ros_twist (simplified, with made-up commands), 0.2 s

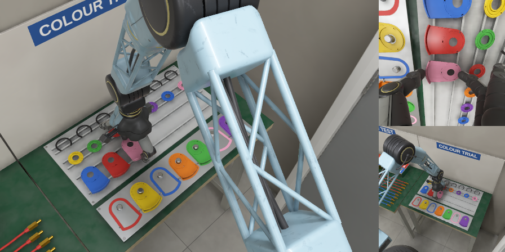R 719 -73 32, 2 0 -100, 99 14 2, 77, tips 0 -51 176, 30 118 163, 0 49 178, -30 118 163. Camera 186 172 951, 44 -38 -81, -58 -81 6

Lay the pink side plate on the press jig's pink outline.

twist: {linear: {x: -0.024, y: -0.058, z: 0.073}, angular: {x: 0.00, y: 0.00, z: 0.00}}
gripper: {position: 0.062}
thumb: {thumb_x: 0.000, thumb_y: 0.000, thumb_z: 0.000}
index: {index_x: 0.000, index_y: 0.000, index_z: 0.000}
middle: {middle_x: 0.000, middle_y: 0.000, middle_z: 0.000}
ring: {ring_x: 0.000, ring_y: -0.006, ring_z: 0.004}
